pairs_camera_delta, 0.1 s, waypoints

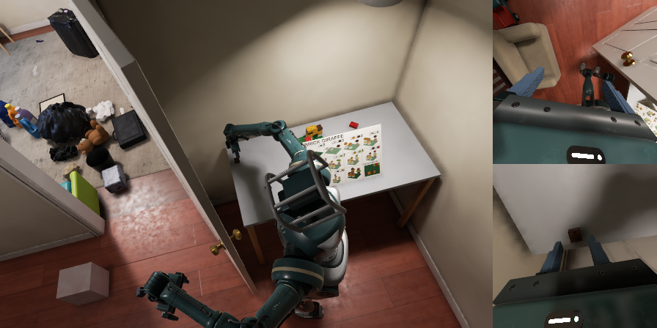R -57 -68 1920, 15 55 82, 24 79 -57, 47. L -227 465 1107, 14 55 82, 20 -83 52, 110. Base. Camera 1625, -14 -55 -82

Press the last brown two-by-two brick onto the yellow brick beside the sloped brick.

R: position x=-8 y=+15 z=+23 rotation rx=+0.3 ry=-0.5 rz=-0.3 | L: position x=+0 y=+1 z=+1 | base forward=+0 left=+0 turn_left=+0.0
